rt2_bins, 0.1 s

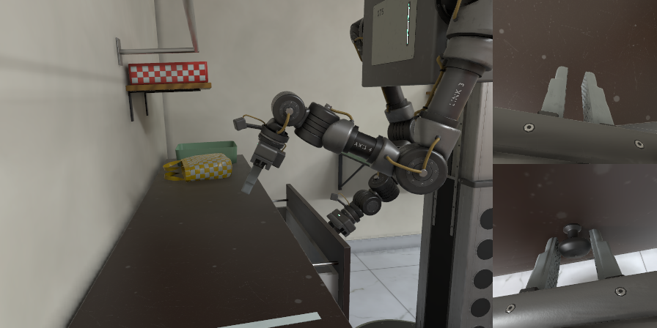R 277 -159 658, 82 1 -58, 1 -100 0, 34. L 546 115 940, 45 -15 -88, -24 -97 4, 18. Base. Camera 637 914 1162, -11 -97 -20, -99 12 -4

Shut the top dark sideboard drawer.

0 137 128 128 128 128 128 254 128 128 128 128 128 128 212 128 128 128
